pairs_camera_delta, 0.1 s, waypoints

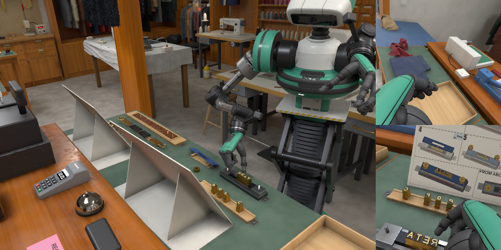R 183 163 1074, 31 95 0, -83 27 -49, 13, tips 14 27 125, 15 66 125, 7 44 66, -10 42 58, -22 41 53. L 385 -72 764, -69 72 3, -38 -40 83, 96, tips 15 12 123, 21 -106 124, 4 -106 125, -13 -107 122, -28 -104 102. Camera 1499, -5 -91 -42

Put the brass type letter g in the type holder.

R: position x=-18 y=-8 z=-22 rotation rx=+0.7 ry=+0.0 rz=+0.3 grip=+2 thumb thumb_x=+0 thumb_y=-2 thumb_z=+0 index index_x=+0 index_y=+1 index_z=+0 middle middle_x=+0 middle_y=+0 middle_z=+4 ring ring_x=+0 ring_y=-2 ring_z=+6 little little_x=+0 little_y=-1 little_z=+3 | L: position x=+0 y=+0 z=+0 rotation rx=+0.3 ry=+0.0 rz=-0.1
